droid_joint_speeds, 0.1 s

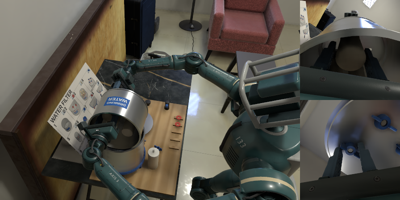R joints 97 35 -104 54 13 72 27, 605 -104 1079, 0 100 2, -54 2 -84, 32. L joints 84 26 -77 58 -12 57 -60, 605 -3 1078, 2 -100 2, -91 -1 41, 54. Torso joints 294. Base. Camera 333 682 1836, 12 -72 -69, -98 -20 3

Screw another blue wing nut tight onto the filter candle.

[0.00, 0.00, 0.00, 0.01, 0.00, -0.01, 0.00, 0.62, 0.00, 0.01, 0.00, 0.01, 0.00, 0.00, 0.00, 0.44, 0.000, 0.000, 0.000, 0.00]
